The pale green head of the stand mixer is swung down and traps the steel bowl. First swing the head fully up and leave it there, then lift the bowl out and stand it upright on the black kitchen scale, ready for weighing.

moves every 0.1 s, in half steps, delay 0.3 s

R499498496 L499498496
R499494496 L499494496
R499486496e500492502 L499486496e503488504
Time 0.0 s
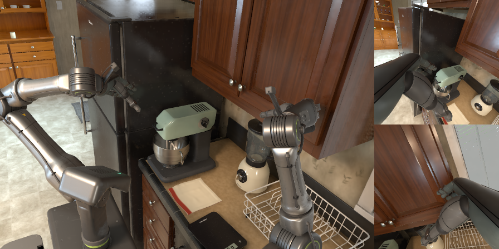C530 R579599452492544590595476520114t518487647i525624648m505625649r485625645l467623622e579663380 L456620501566570527528511405114t518513647i525376648m505376649r485375645l467377622e350619474

R497476494e500480502 L499474496e503476506
R497462494e500466502 L497462494e503464508
R497450494e498454502 L497450494e503452504
R499438496e498442500 L497438496e501442496
R499432496e498438500 L499432496e503438491
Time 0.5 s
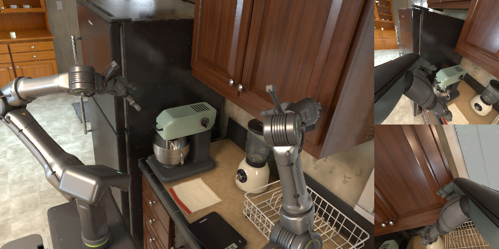C530 R579598452492544590595476520114t518487647i525624648m505625649r485625645l467623622e579662380 L456619501566570527528510404114t518513647i525376648m505376649r485375645l467377622e350617474

R499436494e498440500 L499436496e503440495
R499440494e498446502 L499442494e502444502
R499444496e498448502 L499444496e503446506
R500444498e498448502 L499442496e503444504
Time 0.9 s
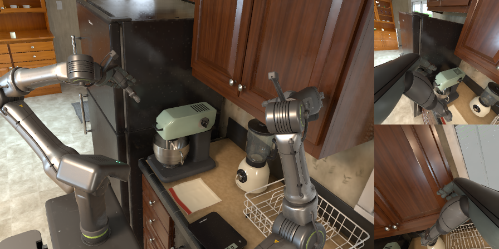C530 R579588452492544590595476520114t518487647i525624648m505625649r485625645l467623622e579653380 L456609501566570527528511405114t518513647i525376648m505376649r485375645l467377622e350608473

R497442496e498446502 L499442496e502442502
R497444496e500448502 L499444496e503444504
R499446494e500452502 L499446494e503446508
R499442494e500448502 L499442494e503444506
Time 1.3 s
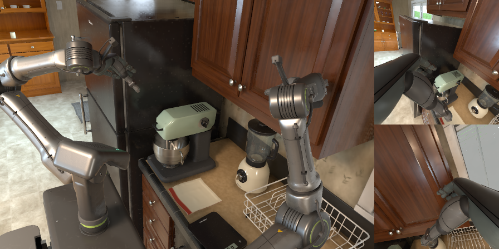C530 R579579452492544590595476520114t518487647i525624648m505625649r485625645l467623622e579643380 L456600501566570527528511405114t518513647i525376648m505376649r485375645l467377622e350599472

R499442496e500446502 L499440496e503442506
R499440496e498446502 L499440496e503442506
R499442496e500448502 L497442496e503444508
R499442494e500446502 L497442496e503444506
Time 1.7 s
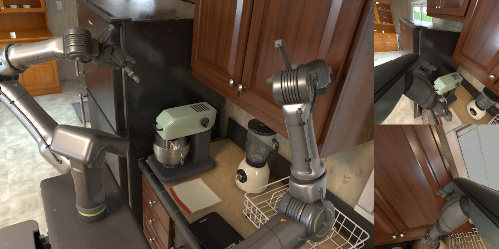C530 R579570452492544590595476520114t518487647i525624648m505625649r485625645l467623622e579634380 L456591501566570527528511405114t518513647i525376648m505376649r485375645l467377622e350590472

R497444494e500448502 L499442494e503444504
R497442494e500448502 L499442494e503442504
R499442494e498448502 L499442494e503442506
R499444494e500450502 L499444496e504444510
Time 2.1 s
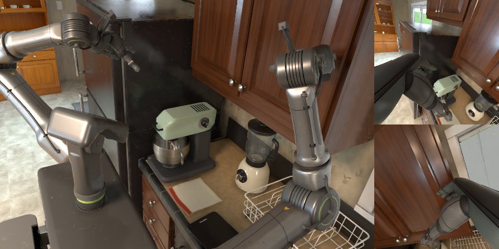C530 R579561452492544590595476520114t518487647i525624648m505625649r485625645l467623622e579625380 L456581501566570527528510405114t518513647i525376648m505376649r485375645l467377622e350581472

R499452496e500456502 L499452496e505450517
R499462496e501466504 L499462496e505458519
R497474496 L499474496e505474515
R497486496
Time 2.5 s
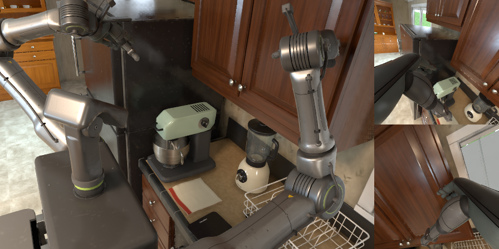C530 R579553452492544590595476520114t518487647i525624648m505625649r485625645l467623622e579616380 L456573501566570527528511405114t518513647i525376648m505376649r485375645l467377622e350571472

hold
R499496494
hold
hold
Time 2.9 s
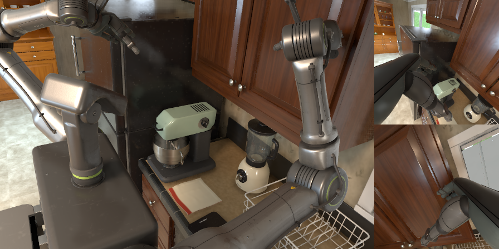C530 R579547452492544590595476520114t518487647i525624648m505625649r485625645l467623622e579611380 L456567501566570527528510404114t518513647i525376648m505376649r485375645l467377622e350566474

hold
L506506501493498497500t500499501i500502501m500502500r500502500l500501501
L519516505487494492500t500495501i500505501m500505500r500505500l500504502
L539532514473490486500t500492501i500508501m500508500r500508500l500506503
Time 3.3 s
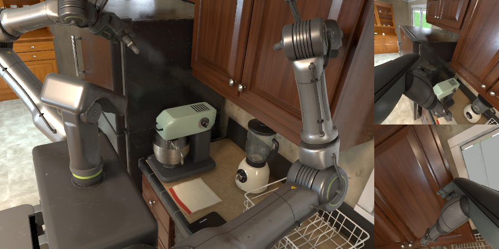C530 R579547452492544590595476520114t518487647i525624648m505625649r485625645l467623622e579611380 L456567501566570527528510405114t518513647i525376648m505376649r485375645l467377622e350566474

L556546521462486480500t500490501i500509500m500510500r500510500l500507504
L574562528449482474500t500490500i500510500m500511500r500511500
L584572533440478469500t500489500i500510500m500511500r500511500l501505502
L589580536436476466500t500490500i500510500m500511500r500511500l501506502
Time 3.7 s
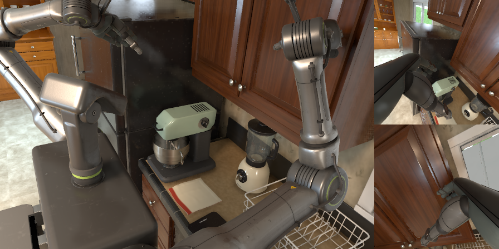C530 R579547452492544590595476520114t518487647i525624648m505625649r485625645l467623622e579611380 L458569502567569525530505405112t518509648i525380649m505379649r485378645l467380624e352565476

L591584536435474464500t500490500i500510500m500511500r500511500l500506502
L589586536435474464500t500490500i500510500m500511500r500511500l499507501
L589588534435474464500t500490500i500510500m500511500r500511500l499507500
L588588532433474464500t500491500i500511500m500511500r500511500l499507499
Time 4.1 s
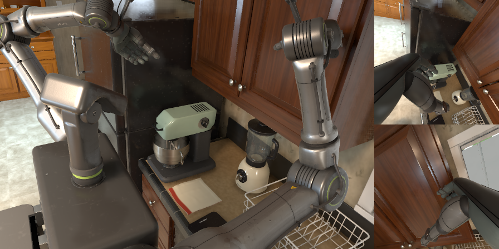C530 R579547452492544590595476520114t518487647i525624648m505625649r485625645l467623622e579611380 L473581507577563511538468413083t518495648i525394650m505394649r485394645l468391629e361563486

L588590532431474465500t500491500i500511500m500511500r500511500
L586592532431472465500t500491500i500511500m500511500r500510500l500505499
L584594533429472463500t500490500i500506500m500505500r500505500l500507500
L576592532431472463500t500500499m500501500r500504500l500509500
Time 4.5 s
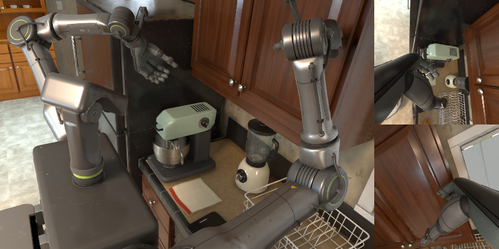C530 R579547452492544590595476520114t518487647i525624648m505625649r485625645l467623622e579611380 L489595513587548502539432438058t518483648i525407650m505408649r485407645l468403631e371568502

L568588529433474464500t500492498i500507498m500503499l500508500e533600576
L557580529440476467500t500499500i500502500m500502500l500499500e524592559
L549570524444478471500t500497500l500501500e516590546
L541564517449480472500t500497500i500501500m500501500l500501500
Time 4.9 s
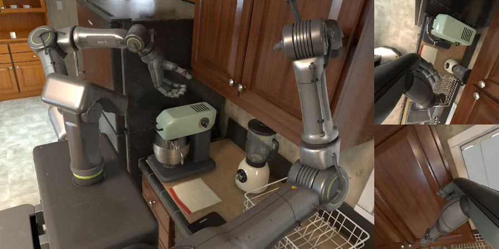C530 R579547452492544590595476520114t518487647i525624648m505625649r485625645l467623622e579611380 L504609519595530500529407477038t518473648i525417650m505417649r485416645l467411630e379580516

L539566518446478468500t500499500i500499500m500499500r500499500
L540576522440476465500m500499500r500499500l500502500
L537582526433472462500m500499500
L531584527430472459500
